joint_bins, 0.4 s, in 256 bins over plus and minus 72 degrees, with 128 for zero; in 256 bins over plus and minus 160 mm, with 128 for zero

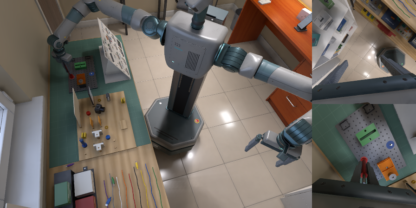R joints 47 96 -73 87 -84 65 166, 364 -751 843, 0 0 -100, -9 100 0, 17. L joints 145 84 -129 113 101 -102 29, 433 532 1089, 0 0 -100, 0 -100 0, 128. Torso joints 709. Base. Camera 930 214 1928, -49 -23 -84, -48 87 5

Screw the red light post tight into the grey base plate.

133 128 124 128 128 129 87 55 128 128 128 128 128 128 128 255 127 128 128 128
